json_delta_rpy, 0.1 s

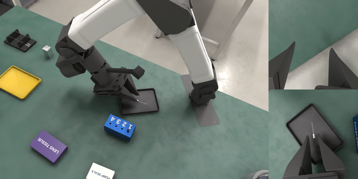R 277 -322 880, -51 29 -81, 50 87 -1, 20. L 387 218 967, -5 -4 -100, -1 100 -4, 75. Camera 382 -18 1409, -17 -52 -84, -98 19 8

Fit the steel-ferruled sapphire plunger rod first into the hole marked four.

{"right": {"position": {"x": -1.2, "y": 0.7, "z": -3.2}, "rotation": {"roll": 0.1, "pitch": 0.2, "yaw": 0.2}}}
